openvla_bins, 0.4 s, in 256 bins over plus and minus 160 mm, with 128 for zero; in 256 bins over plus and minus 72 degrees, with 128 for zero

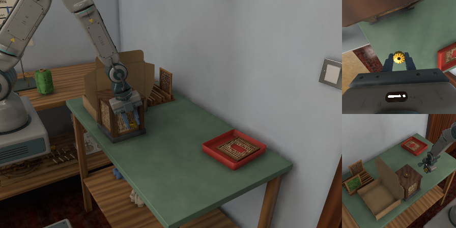R -151 36 1194, 20 84 51, 91 -35 23, 31. Base. Camera 720, 3 -89 -46

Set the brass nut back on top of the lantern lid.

119 81 134 126 107 108 48 128 128 128
